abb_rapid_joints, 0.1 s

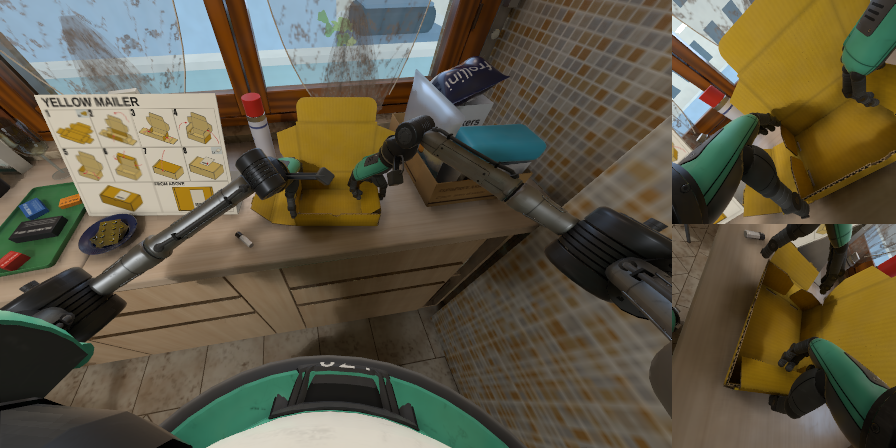R joints 61 29 -64 81 69 -68 -33, 543 -61 47, 9 -20 -98, 28 94 -17, 44, tips 15 17 124, 24 76 126, 6 77 125, -10 40 66, -21 39 60. L joints 34 39 -44 118 13 -81 54, 505 133 85, 18 1 -98, -98 -4 -18, 96, tips 15 20 118, 21 -114 120, 4 -114 121, -12 -114 118, -29 -111 98. Torso joints 344. Base. Head 3 50. Camera 93 4 493, 61 4 -79, 6 -100 0
T_ROB_R: MoveAbsJ [61.5,28.6,-63.5,81.0,69.2,-67.9,-32.9], vmax, fine, tool0;
T_ROB_R: g_MoveTo 44.1;
T_ROB_R: Set_thumb [15.0,17.3,124.5];
T_ROB_R: Set_index [23.5,76.2,125.6];
T_ROB_R: Set_middle [6.2,76.6,125.4];
T_ROB_R: Set_ring [-10.1,39.9,66.1];
T_ROB_R: Set_little [-21.5,39.0,59.7];
T_ROB_L: MoveAbsJ [33.5,38.5,-44.2,118.0,12.7,-80.6,54.0], vmax, fine, tool0;
T_ROB_L: g_MoveTo 96.0;
T_ROB_L: Set_thumb [15.0,20.5,118.3];
T_ROB_L: Set_index [20.6,-114.1,119.6];
T_ROB_L: Set_middle [4.1,-114.4,121.2];
T_ROB_L: Set_ring [-12.4,-114.3,117.6];
T_ROB_L: Set_little [-28.5,-110.8,97.6];
Set_torso [343.6];
Set_base [0.0,0.0,0.0];
Set_head [3.4,50.2];

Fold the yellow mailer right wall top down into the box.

T_ROB_R: MoveAbsJ [61.5,28.4,-63.6,80.8,69.2,-67.9,-32.9], vmax, fine, tool0;
T_ROB_R: g_MoveTo 40.3;
T_ROB_R: Set_thumb [15.8,21.0,123.7];
T_ROB_R: Set_index [23.5,76.4,125.6];
T_ROB_R: Set_middle [6.2,76.0,125.7];
T_ROB_R: Set_ring [-10.2,40.0,66.4];
T_ROB_R: Set_little [-21.0,39.2,59.3];
T_ROB_L: MoveAbsJ [33.1,38.5,-44.4,117.7,12.4,-79.9,54.2], vmax, fine, tool0;
T_ROB_L: Set_thumb [15.1,24.0,116.4];
T_ROB_L: Set_index [20.6,-112.3,119.9];
T_ROB_L: Set_middle [4.1,-112.8,121.2];
T_ROB_L: Set_ring [-12.5,-113.8,117.9];
T_ROB_L: Set_little [-28.1,-111.6,97.1];
